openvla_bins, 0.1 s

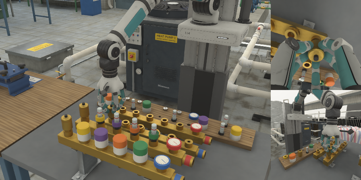R -100 74 1118, 0 89 45, -46 -40 79, 28, tips 0 -22 147, 21 -7 147, 13 18 146, -13 17 146, -21 -7 146. Base. Camera 712, 0 -89 -45

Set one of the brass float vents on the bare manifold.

129 127 128 128 164 146 22 128 128 128 128 128 128 128 128 128 128 128 128 128 128 128 128 128 128
